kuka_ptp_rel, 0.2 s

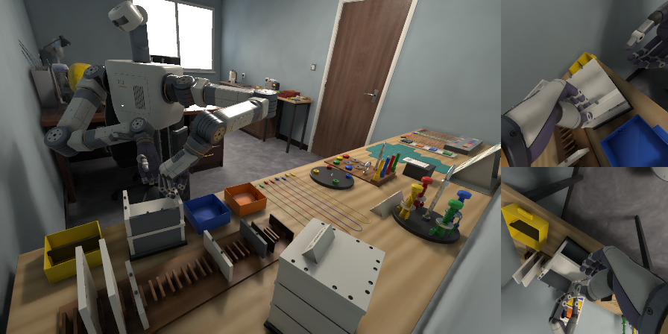R joints 51 -5 -90 111 6 -82 -117, 391 244 920, 72 69 1, 1 0 -100, 27, tips 15 25 125, 21 68 126, 4 68 126, -12 68 122, -28 71 109. L joints 60 90 -65 108 107 -54 -35, 461 400 932, -1 2 -100, -69 73 2, 6, tips 15 -36 125, 22 -57 126, 5 -57 126, -10 -40 66, -21 -39 59. Torso joints 659. Base. Camera 956 738 1314, -87 -21 -44, -27 96 8

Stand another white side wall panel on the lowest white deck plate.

R: PTP_REL {A1 0.01, A2 0.02, A3 0.02, A4 -0.04, A5 0.03, A6 0.06, A7 -0.01}
R: GRIP(27.4)
L: PTP_REL {A1 -0.47, A2 -0.31, A3 -0.34, A4 -0.15, A5 -0.30, A6 0.71, A7 -0.11}
L: GRIP(0.0)
